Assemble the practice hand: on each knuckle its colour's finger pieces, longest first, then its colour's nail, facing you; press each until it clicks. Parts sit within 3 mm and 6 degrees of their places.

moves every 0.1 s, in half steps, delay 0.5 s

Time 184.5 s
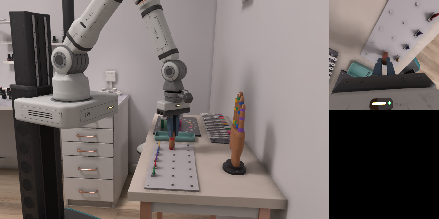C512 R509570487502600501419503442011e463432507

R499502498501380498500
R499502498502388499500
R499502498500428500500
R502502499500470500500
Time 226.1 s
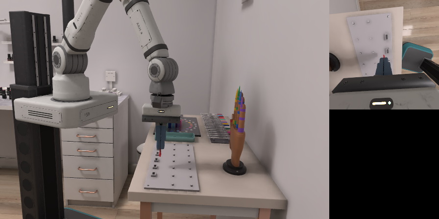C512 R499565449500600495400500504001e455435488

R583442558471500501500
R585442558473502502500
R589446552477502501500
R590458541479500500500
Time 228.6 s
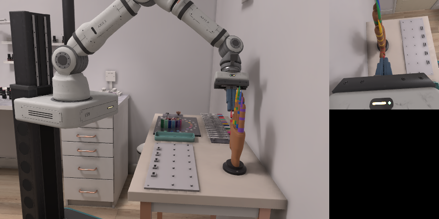C512 R556542475497587450400499505001e479444520

hold
hold
R500512494
R500502500500500500511
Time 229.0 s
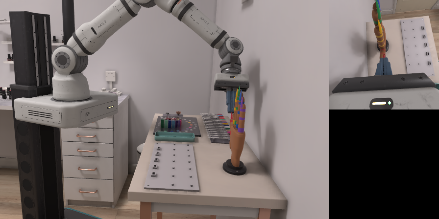C512 R556543474497587450400500505001e480445519

R500500500
hold
hold
hold
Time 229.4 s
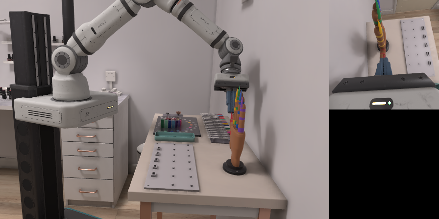C512 R556543474498587450400500505001e480445519

hold
R496476514
R484450524500500500538
R451434519506500500500
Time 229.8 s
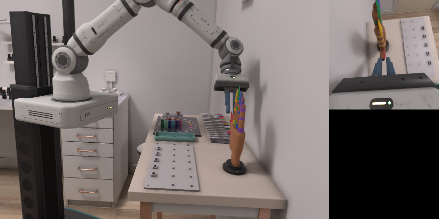C512 R556543474498587450400500505011e480444519

R420434499517500501500
R411436471537500499500
R421436453551500497500
R436440442556500498500
R446444441552500499500
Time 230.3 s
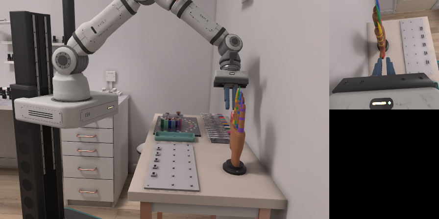C512 R555539476498587450400500505011e477441521

R460454452539500498500
R470468465525500499500
R484484482
hold
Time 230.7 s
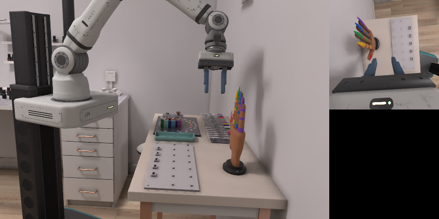C512 R540527474499594466400500505042e461427516

R500500500
hold
hold
hold
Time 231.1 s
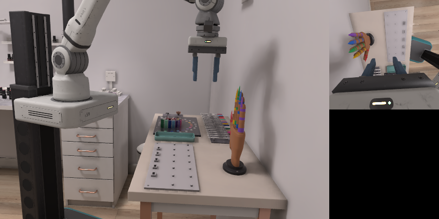C512 R529516462501600499400501504049e453425506

hold
hold
hold
hold
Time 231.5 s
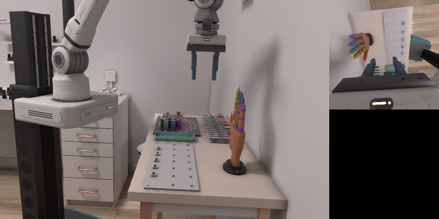C512 R529515461500600500400500504049e453425506

hold
hold
hold
hold
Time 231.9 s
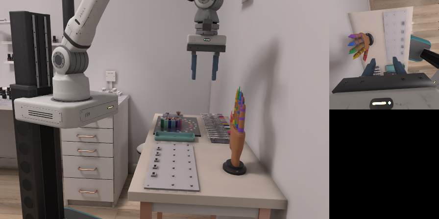C512 R529515461500600500400500504049e453425506

hold
hold
hold
hold
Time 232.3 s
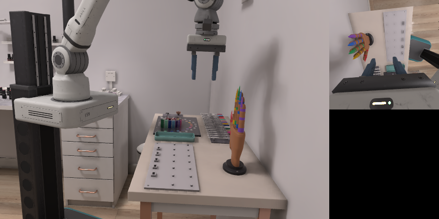C512 R529515461500600500400500504049e453425506

done
